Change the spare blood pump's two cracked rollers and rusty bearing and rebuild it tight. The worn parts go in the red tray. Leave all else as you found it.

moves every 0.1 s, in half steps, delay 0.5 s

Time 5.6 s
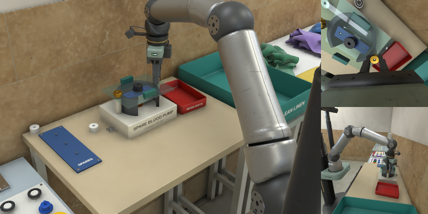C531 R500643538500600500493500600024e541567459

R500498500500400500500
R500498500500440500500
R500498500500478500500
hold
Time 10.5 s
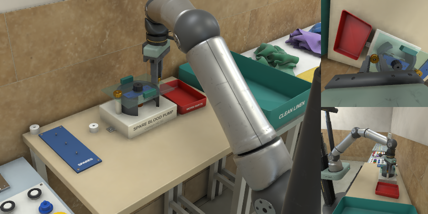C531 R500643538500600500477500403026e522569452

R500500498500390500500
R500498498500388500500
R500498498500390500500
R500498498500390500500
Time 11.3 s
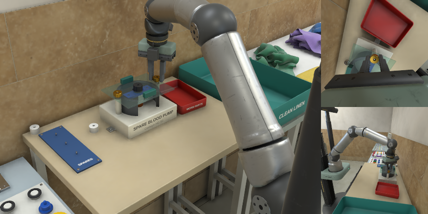C531 R500642538500600500599500486026e532567455

R500498498500390500500
R500498498500390500500
R500498498500390500500
R500498498500390500500
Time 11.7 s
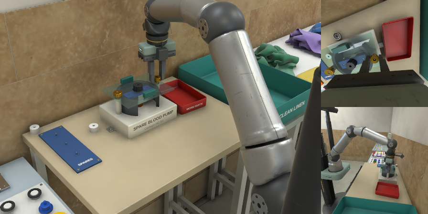C531 R500642538500600500577500564026e536566457

R500498498500390500500
R500498498500390500500
R500498498500390500500
R500498498500388500500
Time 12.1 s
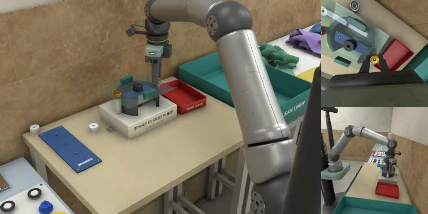C531 R500642538500600500505500600026e541567459

R500498498500396500500
R500498498500436500500
R500498498500478500500
hold
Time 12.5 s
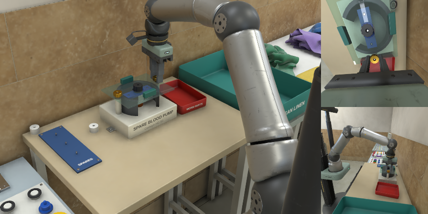C531 R500642538500600500429500571026e545568461

hold
R500500500
hold
hold
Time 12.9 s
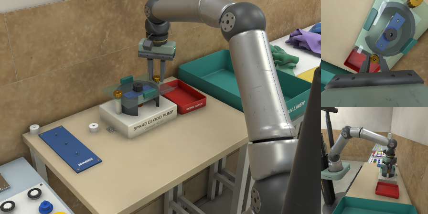C531 R500642538500600500402500519026e548568463

hold
R500500500500500500510
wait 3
R500500500500516500500
R500500498500558500500
R500498498500594500500
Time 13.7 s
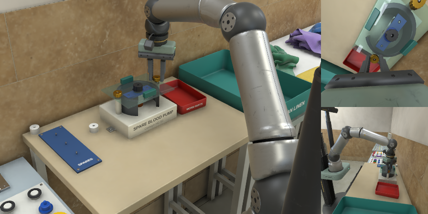C531 R500642538500600500402500519036e548568463

R498498500500608500500
R500500500500608500500
R500500500500608500500
R500500500500608500500
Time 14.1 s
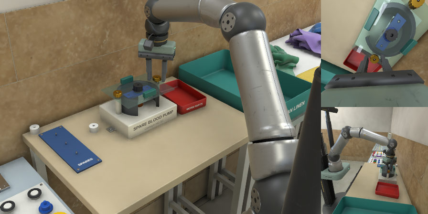C531 R500642538500600500403500524036e548568463

R500500500500608500500
R500500500498608500500
R500500500498608500500
R500502500500610500500
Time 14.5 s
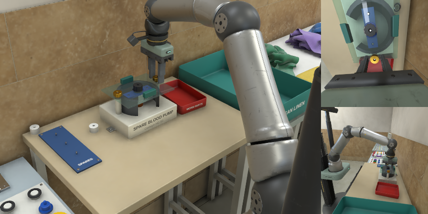C531 R500642538500600500447500585036e543567460

R500500500500610500500
R500500500500608500500
R500502500500608498500
R500500500500608500500
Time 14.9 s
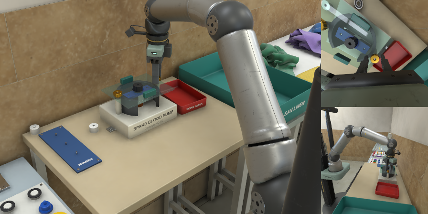C531 R500642538500600500536500593036e538567458

R500500500500608500500
R500500500500608500500
R498500500500608500500
R500500500500608500500
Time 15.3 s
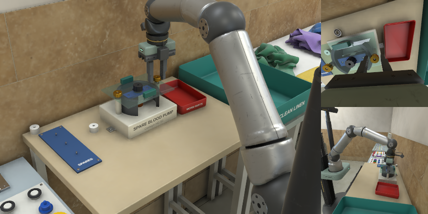C531 R500642538500600500589500545036e534566456

R502500500500608500500
R500500500500608500500
R500500500500608500500
R500500500500610500500
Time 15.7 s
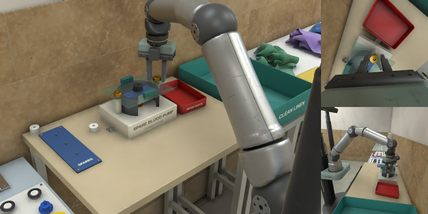C531 R500642538500600500593500464036e530567454

R500502500500608500500
R500502500500590500500
R500500500500550500500
hold
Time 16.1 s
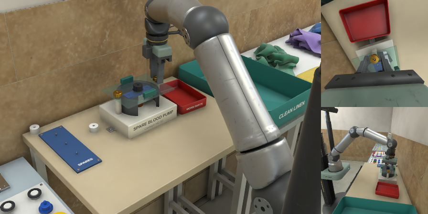C531 R500642538500600500537500407036e525568452

hold
R500500500500498500464
hold
hold
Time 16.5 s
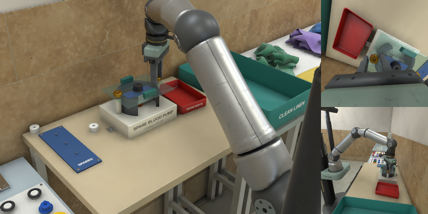C531 R500642538500600500456500410036e520569451

hold
R500500498500482500500
R500500498500440500500
R500500498500406500500
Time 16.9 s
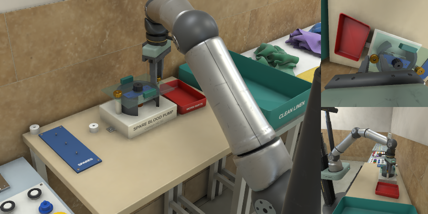C531 R500642538500600500455500411025e520569451

R500500498500392500500
R500500498500390500500
R500500498500390500500
R500500498500390500500
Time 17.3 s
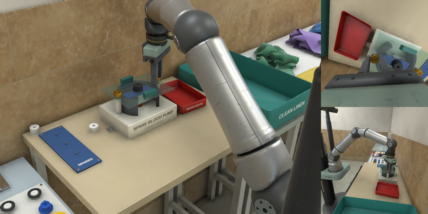C531 R500642538500600500465500406025e520569451

R500500498500390500500
R500500498498388500500
R500500498498390500500
R500500498500390500500
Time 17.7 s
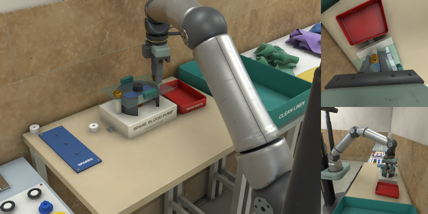C531 R500642538500600500552500415025e526568453

R500500498500390500500
R500500498498390500500
R500500498498390500500
R500500498500392500500
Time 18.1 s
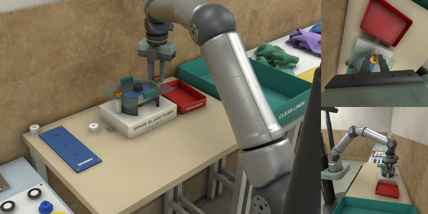C531 R500642538500600500598500482025e531567455

R500500498500390500500
R500500498500390500500
R500500498500390500500
R500500498500392500500
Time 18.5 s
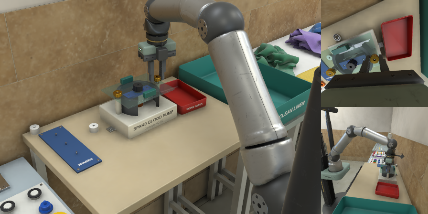C531 R500642538500600500585500552025e534566456

R500498498500392500500
R500498498500390500500
R500498498500390500500
R500498498500392500500
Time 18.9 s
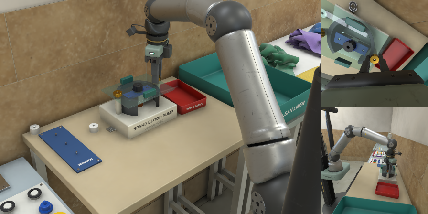C531 R500642538500600500508500600025e540567459

R500498498500390500500
R500498498500408500500
R500498498498450500500
hold
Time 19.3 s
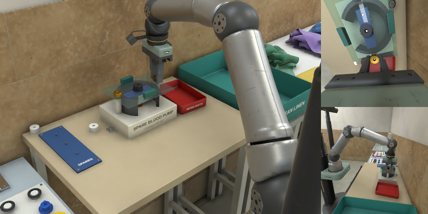C531 R500642538500600500440500580025e543567460

hold
R500498498500500500510
hold
hold
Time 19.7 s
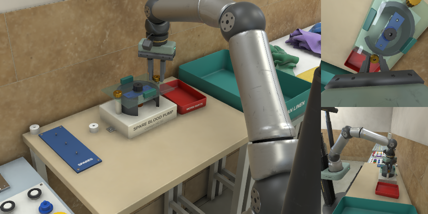C531 R500642538500600500402500519025e548568463

hold
R500502500500504500500
R500502500500538500500
R500500502500582500500
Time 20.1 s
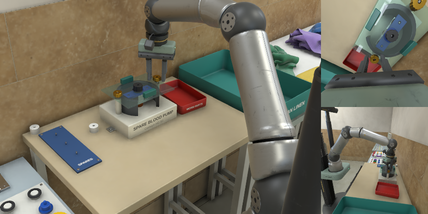C531 R500642538500600500402500518035e548568463

R500498500500604500500
R500500500500608500500
R500500500500608500500
R500500500500608500500
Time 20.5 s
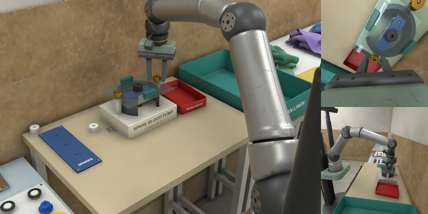C531 R500642538500600500404500530035e547568462

R500500500500608498500
R500500500498608500500
R498500500500608500500
R500500500500608500500
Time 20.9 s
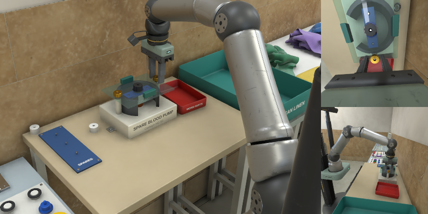C531 R500642538500600500456500590035e543567460

R498500500500608500500
R502500500500608500500
R500500500500608500500
R500500500500608500500
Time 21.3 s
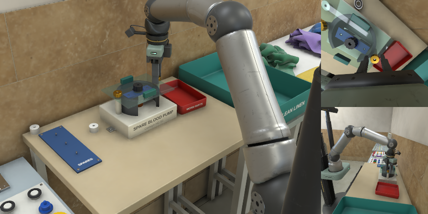C531 R500642538500600500537500593035e538566458

R500500500498608500500
R500500500498608500500
R500502500500610500500
R500500500500608498500
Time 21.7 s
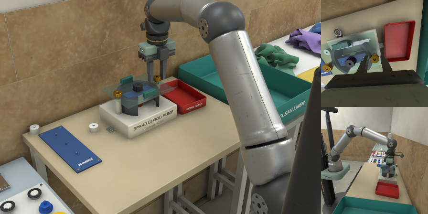C531 R500642538500600500593500536035e534566456

R500498500500608500500
R500500500500608500500
R500500500500608500500
R498502500500610500500
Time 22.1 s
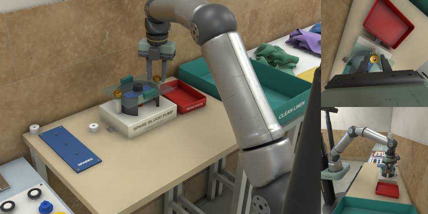C531 R500642538500600500589500455035e529567454

R500500500500610498500
R500500500500606498500
R500500500500570500500
R500500500500526500500
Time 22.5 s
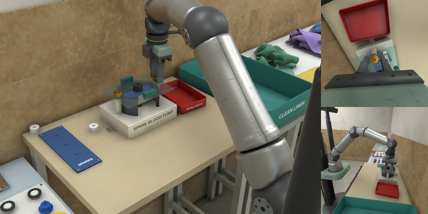C531 R500642538500600500527500404035e524568452

R502500500
R500500500500500500465
hold
hold
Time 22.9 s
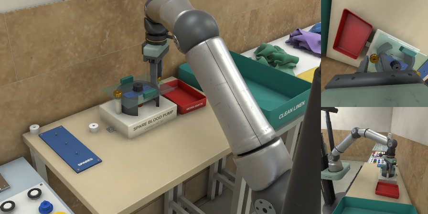C531 R500642538500600500457500410035e520570451

hold
R498500500500496500500
R498500500500462500500
R498500500500418500500
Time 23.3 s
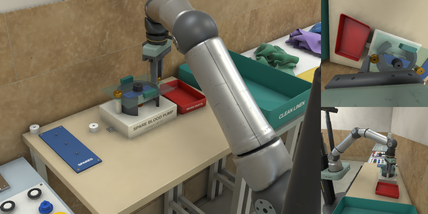C531 R500642538500600500454500411024e520570451

R498500500500396500500
R498500498500392502500
R498500498500392502500
R498500498500390500500
R498500498500390502500
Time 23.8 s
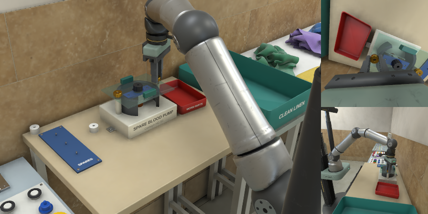C531 R500642538500600500473500404024e522569452

R498500498500390502500
R498500498500390500500
R498500498498390500500
R498500498498390500500
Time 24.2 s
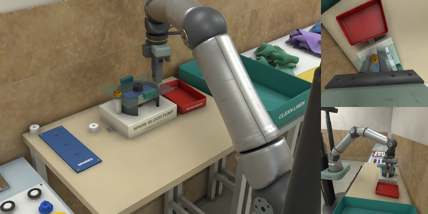C531 R500642538500600500553500415024e526567453

R498500498500390500500
R501500496498392500500
R500500498498390500500
R500500498498390500500
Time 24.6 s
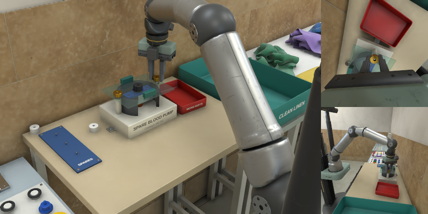C531 R500642538500600500598500482024e531567455

R500500498498390500500
R500500498500392500500
R500500498500392500500
R500500498498392500500
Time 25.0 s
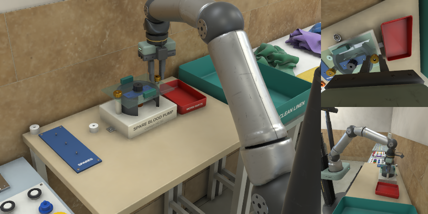C531 R500642538500600500580500561024e536566457

R500500498500392500500
R500500498500392500500
R500500500498390500500
R500500500500392500500
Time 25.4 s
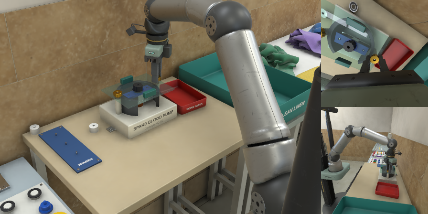C531 R500642538500600501518500598024e539566458

R500498500500396500500
R500494500500428500500
R500492500500472502500
hold
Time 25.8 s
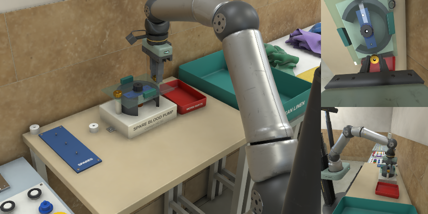C531 R500642538500600500440500580024e544567460

hold
hold
R500480500
R502462500500502500500
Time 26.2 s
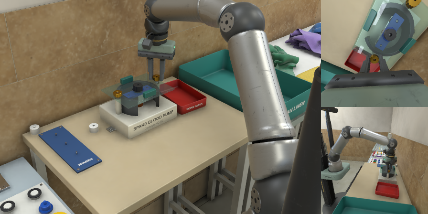C531 R500641538500600500402500519024e548568462

R509456498500514500500
R521462496500532498500
R544474492500556498500
R570490487500578500500
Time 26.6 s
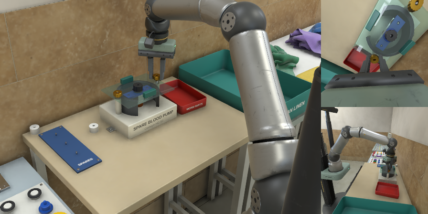C531 R500641538500600500402500518024e548568462

R587500484500594500500
R591508481500602500500
R591520481500606500500
R589530482498606500500
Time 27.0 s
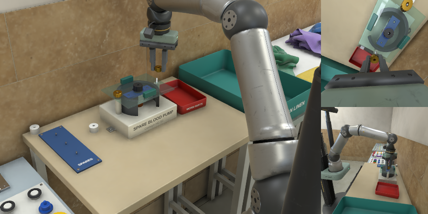C531 R503632537500600500406500535024e549564458

R580546485498606500500
R574560487500606498500
R559572489500606498500
R545580490500604500500
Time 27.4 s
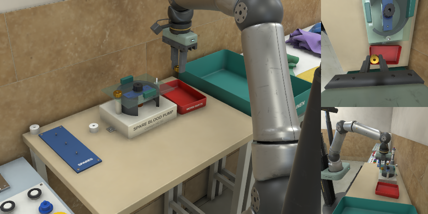C531 R522633534500600500454500589024e555556449

R530584493500598500500
R517580497500584500500
R506566499500556498500
R502548498500530498500
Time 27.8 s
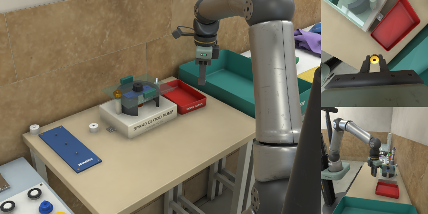C531 R538642531500600500524500597024e556554447

R500524498500512500500
hold
hold
hold
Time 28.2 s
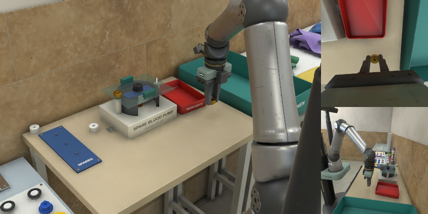C531 R545662529500600500586500552024e553558452

R500500500
R500504500
R500510500
R500510500
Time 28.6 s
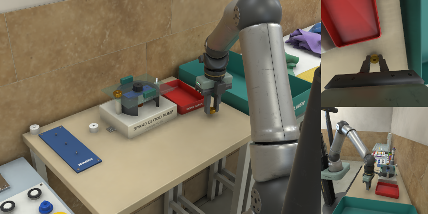C531 R546667529500600500590500544024e553559453

R500510500
R500510500
R500510500
hold
R500502500
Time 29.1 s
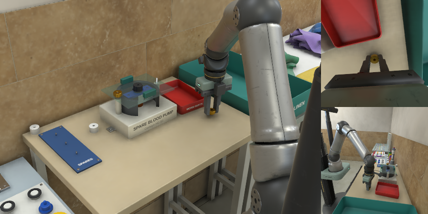C531 R546668529500600500590500544024e552560454

hold
hold
R500500500500500500510
hold
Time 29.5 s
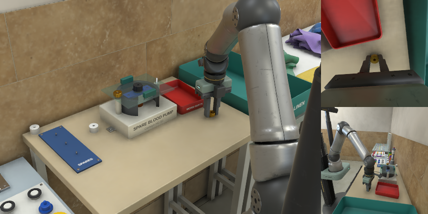C531 R546670529500600500590500544024e552560455

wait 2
R500488500
R500466500
R498440500500516500500
R492420499500544500500
R478410496500566500508
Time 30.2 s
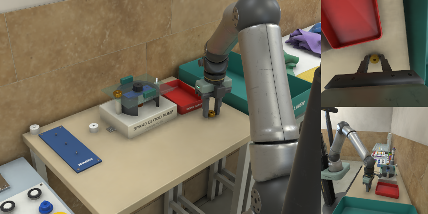C531 R546670529500600500590500544034e552560455

R463408493500576500500
R445414490500580500500
R428428484500582500500
R414448482500582500500
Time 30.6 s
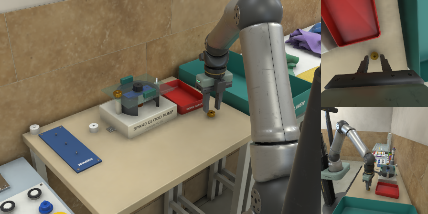C531 R545660529500600500594500535034e552557449

R404464480500582500500
R400476479500580500500
R396488478500580500500
R396496478500582500500
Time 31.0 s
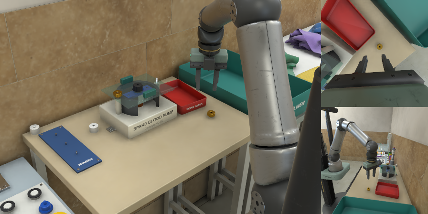C531 R536641527500600500597500478042e546553441

R396500478500582500500
R396502478500582500500
R396502478500582500500
R400506479500578500500
